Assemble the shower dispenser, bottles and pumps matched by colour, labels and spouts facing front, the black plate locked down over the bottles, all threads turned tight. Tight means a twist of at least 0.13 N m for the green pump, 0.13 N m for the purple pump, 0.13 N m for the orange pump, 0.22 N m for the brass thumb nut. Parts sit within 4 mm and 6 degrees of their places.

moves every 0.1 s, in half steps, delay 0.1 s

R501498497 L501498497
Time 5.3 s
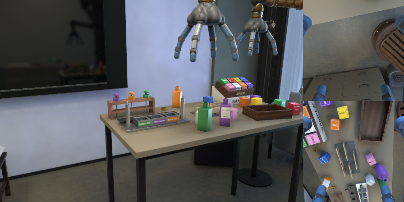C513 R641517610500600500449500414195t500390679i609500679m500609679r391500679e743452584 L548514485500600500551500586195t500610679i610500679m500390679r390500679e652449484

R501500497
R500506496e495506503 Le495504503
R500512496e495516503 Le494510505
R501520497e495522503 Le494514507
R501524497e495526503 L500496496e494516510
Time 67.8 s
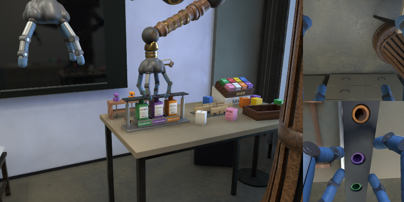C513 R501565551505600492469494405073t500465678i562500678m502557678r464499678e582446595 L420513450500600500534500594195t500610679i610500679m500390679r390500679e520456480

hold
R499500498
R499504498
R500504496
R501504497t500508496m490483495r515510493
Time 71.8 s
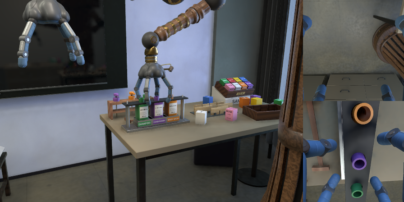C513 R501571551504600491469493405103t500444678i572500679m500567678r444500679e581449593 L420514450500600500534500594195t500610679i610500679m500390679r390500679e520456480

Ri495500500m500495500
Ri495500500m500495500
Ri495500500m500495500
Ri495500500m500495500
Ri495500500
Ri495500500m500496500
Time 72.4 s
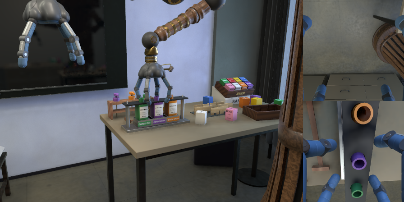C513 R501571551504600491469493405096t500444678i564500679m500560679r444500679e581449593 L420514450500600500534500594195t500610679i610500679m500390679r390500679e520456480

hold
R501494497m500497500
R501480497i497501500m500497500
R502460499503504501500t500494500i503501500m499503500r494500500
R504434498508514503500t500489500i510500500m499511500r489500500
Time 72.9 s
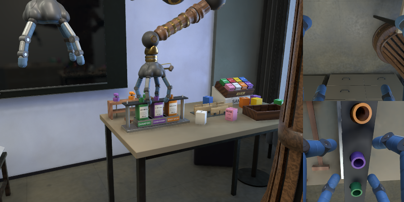C513 R501569551504600491469493405094t500444678i561500679m500557679r444500679e582448594 L420514450500600500534500594195t500610679i610500679m500390679r390500679e520456480

R510420506512530503500t500484500i516500500m500517500r484500500
R528434536513556505500t500484500i517500500m500518500r483500500
R547460562511578504500i510500500m500512500e583502512
R559484578508586503500i503500500m500506500e594514502
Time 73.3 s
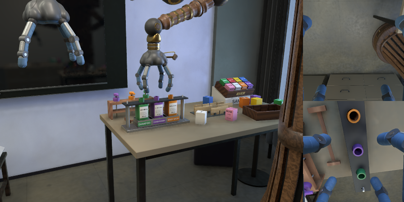C513 R503555554500600498447499415125t500428679i575500679m500572679r429500679e590444598 L420514450500600500534500594195t500610679i610500679m500390679r390500679e520456480

R561496584505586502500e596524492
R560502585504586503500e594528484
R560502585504586503500e589528478
R560502585504586503500e585530473
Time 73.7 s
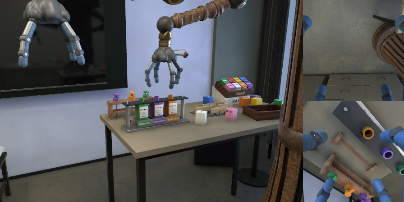C513 R516553573498600503406500466135t500422678i578500679m500578679r422500679e612448597 L420513450500600500534500594195t500610679i610500679m500390679r390500679e519456480

R561502584503586505500e580530469
R561502582503586505500
R560500585503586505500
R561500584503586505500
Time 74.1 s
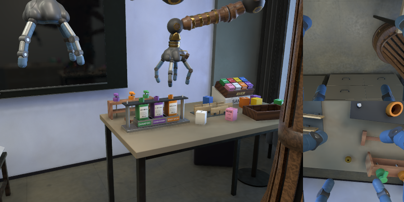C513 R531554595498600506408496539136t500422678i578500679m500578679r422500679e635456587 L420513450500600500534500594195t500610679i610500679m500390679r390500679e519456480

R560500585503586507500
R559500583503584507500e539532460
R559502583503584507500e530530461
R560500585504586509500e522532461
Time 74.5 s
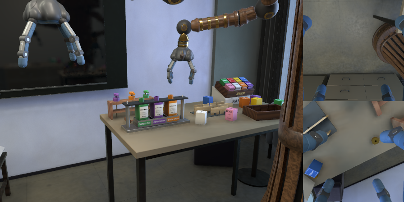C513 R542554611497600508444492583136t500422678i578500679m500578679r422500679e643462580 L420514450500600500534500594195t500610679i610500679m500390679r390500679e519456480

R560500585504586509500e515532462
R561500584502584510500e507530468
R561502582502582510500e500528471
R561504582502578510500e494524478
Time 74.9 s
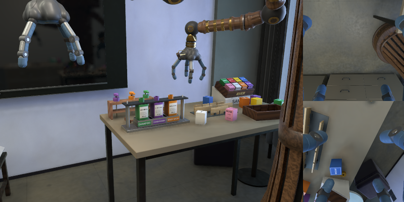C513 R556555631496599511507489599136t500422678i578500679m500578679r422500679e648469571 L420514450500600500534500594195t500610679i610500679m500390679r390500679e519456480

R560508580504568509500e491518486
R560514576506548508500e493510494
R559520569505530506500e495500503
R561526564505514502500e495494509
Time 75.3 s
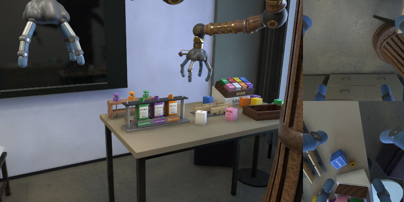C513 R569557649496599514555491583136t500422678i578500679m500578679r422500679e647473567 L420514450500600500534500594195t500610679i610500679m500390679r390500679e519456480

R559532560505504502500e493492514
R556538558505500502500e490490516
R550542550e482492517
R534550535504498500500e474498515
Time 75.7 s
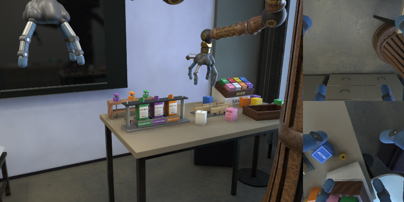C513 R582565663495599516562491578136t500422678i578500679m500578679r422500679e647471569 L420513450500600500534500594195t500610679i610500679m500390679r390500679e519456480

R518554520e470504512
R507546506
R501532497504498498500
R500514496
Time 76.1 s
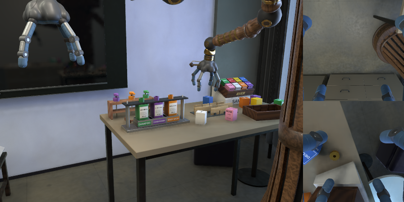C513 R588577669494598517561490578136t500422678i578500679m500578679r422500679e642472571 L420514450500600500534500594195t500610679i610500679m500390679r390500679e519456480

hold
R499496498
hold
R499502498
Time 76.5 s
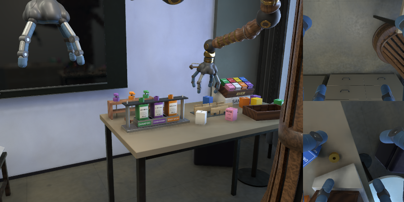C513 R588579669495598518561489578136t500422678i578500679m500578679r422500679e641473571 L420513450500600500534500594195t500610679i610500679m500390679r390500679e519456480

R500516500
R499532498
R501544497
R501550497
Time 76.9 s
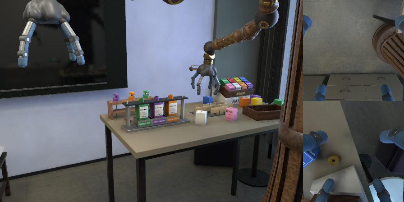C513 R587583669495598518561489579136t500422678i578500679m500578679r422500679e638474571 L420514450500600500534500594195t500610679i610500679m500390679r390500679e519456480

R501546497
R500538496e465498514
R498524496
R495510498
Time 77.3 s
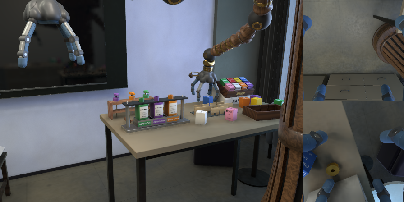C513 R587594669495598518561489579136t500422678i578500679m500578679r422500679e631475573 L420514450500600500534500594195t500610679i610500679m500390679r390500679e519456480

R487502500
R480498500
R478496501
R478496499r501500500
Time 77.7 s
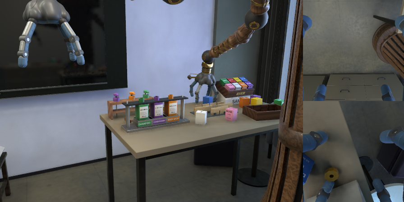C513 R584596670495598518561489578136t500422678i578500679m500578679r422500679e626474575 L420513450500600500534500594195t500610679i610500679m500390679r390500679e519456480

R480496500
R478496501
R478496501
R479494499
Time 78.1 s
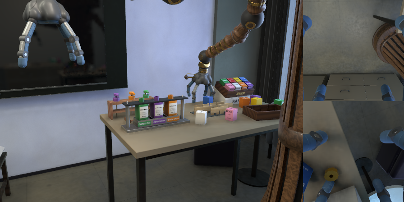C513 R580596671495598518561489578136t500422678i578500679m500578679r422500679e623474576 L420514450500600500534500594195t500610679i610500679m500390679r390500679e519456480

R486484498
R493474499r502499500
R499466498r501499500
R504466494t500504500i496500500m500496500r504500500
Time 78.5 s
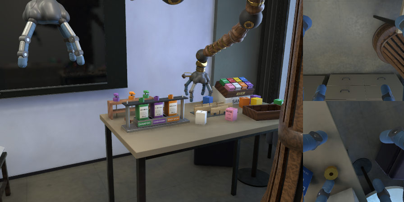C513 R576593671495598518561488578136t500422678i578500679m500578679r422500679e623473577 L420514450500600500534500594195t500610679i610500679m500390679r390500679e519456480

R510478489496498500500t500510500i491500500m500491500r509500500
R515490484492496497500t500513500i488500500m500488500r512500500
R516496482491496495500t500511500i488500500m500488500r512500500e495488513
R516496477489496496500t500511500i488500500m500488500r512500500
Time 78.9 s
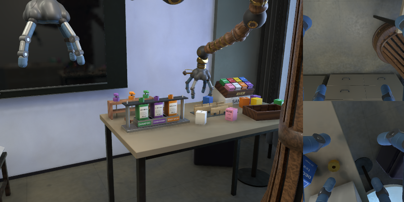C513 R578589670496599516560490580119t500431679i571500679m500570679r430500679e627473576 L420513450500600500534500594195t500610679i610500679m500390679r390500679e519456480

R518496478489496496500t500511500i488500500m500488500r512500500
R518498478488496497500t500511500i488500500m500488500r512500500
R518500478488496497500t500511500i488500500m500488500r512500500
R517502479490498498500t500511500i488500500m500487500r512500500
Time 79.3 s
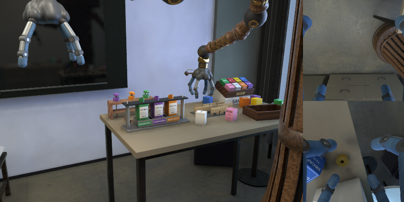C513 R582589665498600506557496582088t500447679i554500679m500554679r446500679e627471577 L420513450500600500534500594195t500610679i610500679m500390679r390500679e519456480

R515504480492498497500t500511500i488500500m500487500r512500500
R514502482492498497500t500511500i488500500m500487500r512500500
Rt500511500i487500500m500487500r512500500
Rt500501500i497500499m500497499r502500499
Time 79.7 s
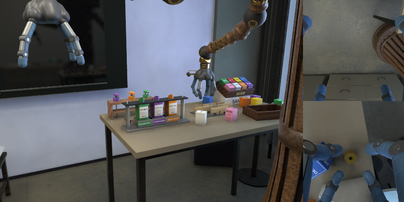C513 R585590661500600501555499583062t500459679i542500679m500541679r458500679e627471577 L420514450500600500534500594195t500610679i610500679m500390679r390500679e519456480

Rt500505498i492500497m500492497r508500497
Rt500503500i496500500m500496500r503500500
Ri497500501
Rt500502501i498500501r502500501
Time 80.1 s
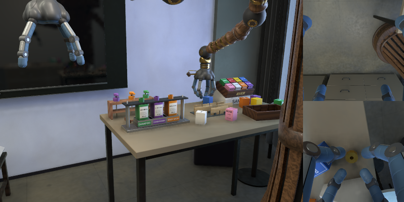C513 R585590661500600500555500583045t500467678i533500678m500532678r467500678e627471578 L420514450500600500534500594195t500610679i610500679m500390679r390500679e519456480

R503498496t500503499i495500498m500495498r504500498
R506502495t500501500i499500500m501500500r502500500
R509508491t500503499i494500498m500494498r505500498
R509518491t500499501i502500501m500502501r498500501
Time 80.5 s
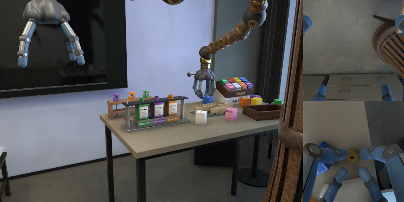C513 R586591661500600500555500583041t500469678i530500678m500529678r469500678e627471578 L420514450500600500534500594195t500610679i610500679m500390679r390500679e519456480

R506530493t500499501m500503501r499500501
R500532496t500499501i503500501m500504501
R501524497
R501510497
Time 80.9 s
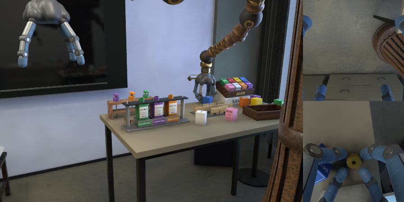C513 R586598660500600500555500583043t500468679i531500678m500531679r469500679e622473578 L420514450500600500534500594195t500610679i610500679m500390679r390500679e519456480

hold
R503496496
hold
hold
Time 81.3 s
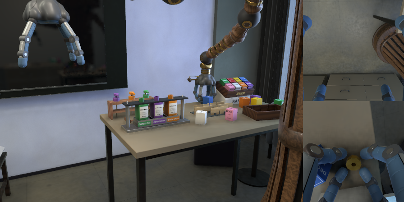C513 R587599660500600500555500583043t500469679i531500678m500531679r469500679e620473578 L420513450500600500534500594195t500610679i610500679m500390679r390500679e519456480

hold
hold
R498494496
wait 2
Rt500502500m500499500r501500500
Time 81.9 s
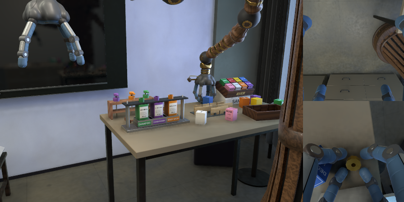C513 R586599660500600500555500583043t500469679i531500678m500531679r469500679e620473578 L420514450500600500534500594195t500610679i610500679m500390679r390500679e519456480

Rt500505500i496500500m500495500r505500500
Rt500505500
Rt500505500i496500500m500495500r505500500
Rt500505500i496500500m500495500r505500500
Rt500505500i496500500m500495500r505500500
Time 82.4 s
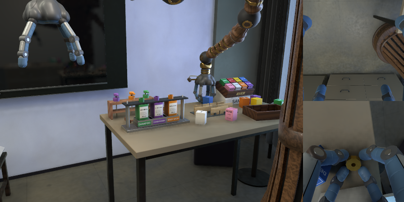C513 R586599661500600500555500583032t500475679i527500679m500526679r474500679e620473578 L420514450500600500534500594195t500610679i610500679m500390679r390500679e519456480

Rt500505500i495500500m500495500r505500500
Rt500500499i495500500m500499499r501500499
Ri495500500m500499499r500500499
Rt500506497i495500497m500492496r508500496
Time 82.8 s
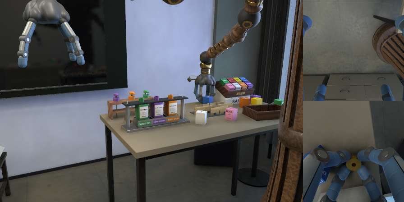C513 R586599661500600500555500583028t500477679i523500679m500524680r476500679e621473578 L420514450500600500534500594195t500610679i610500679m500390679r390500679e519456480

Rt500512495i488500493m500484493r516500493
Rt500513495i487500492m500483492r517500492
hold
R503484496t500511495
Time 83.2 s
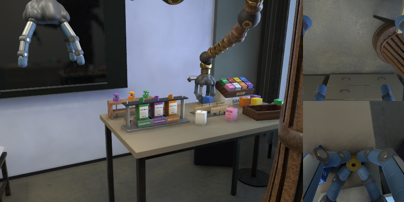C513 R586599661500600500555500583024t500479679i522500678m500523679r478500679e620473578 L420514450500600500534500594195t500610679i610500679m500390679r390500679e519456480

R503466496
R503444496e537486503
R502422495500498500500r516499492e550484503
R500408496500486500500t500513494i485500492m499481491r518499491e551480505
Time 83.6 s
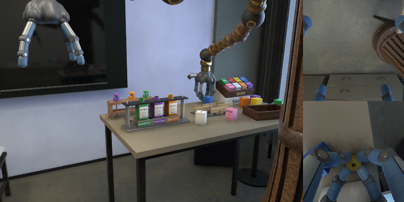C513 R586592661500600500555500583024t500479679i522500678m500523679r478500679e627472577 L420514450500600500534500594195t500610679i610500679m500390679r390500679e519456480

R500406496498470501500t500514492i483500490m499479489r520499489e546474509
R501406497497444499500t500515492i482500490m499478488r521499489e541464516
R501406497497416499500e540456523
R497410495498400501500i482500490r521499488e538450524
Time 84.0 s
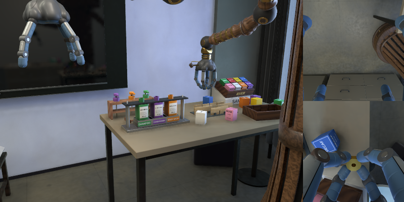C513 R586573660500600501534499594024t500479679i522500678m500523679r478500679e640467577 L420514450500600500534500594195t500610679i610500679m500390679r390500679e519456480

R496418486498396501500e533448524
R489434472497396499500e530452521
R483448459497396499500e526460517
R474466444497396499500e520468510
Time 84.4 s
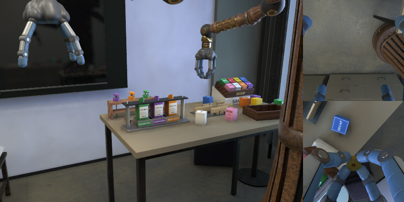C513 R584555657501600501451500587024t500479679i522500678m500523679r478500679e652455581 L420514450500600500534500594195t500610679i610500679m500390679r390500679e519456480

R467482429498398501500e517474508
R463494420498398501500e512478507
R461496417498398501500e508476512
R461496417498398501500e502476514
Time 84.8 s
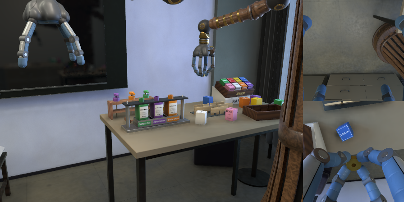C513 R578552644500600501407500536024t500479679i522500678m500523679r478500679e657450581 L420514450500600500534500594195t500610679i610500679m500390679r390500679e519456480

R461498417497398499500e496472520
R461498417499398498500e490468525
R460498415500398500500
R458496416498398501500
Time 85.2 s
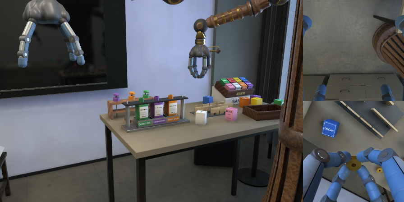C513 R568552624501600501413501451024t500479679i522500678m500523679r478500679e657442586 L420514450500600500534500594195t500610679i610500679m500390679r390500679e519456480

R461496417497398499500
R461498417497398499500
R463498416498398501500
R461498417498398501500
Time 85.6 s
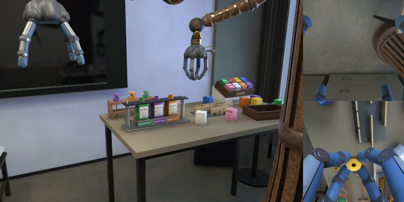C513 R560552608501600501463501407024t500479679i522500678m500523679r478500679e653437591 L420514450500600500534500594195t500610679i610500679m500390679r390500679e519456480

R460498415498398501500
R460496415498398501500
R461496417500398500500
R461498417500398500500
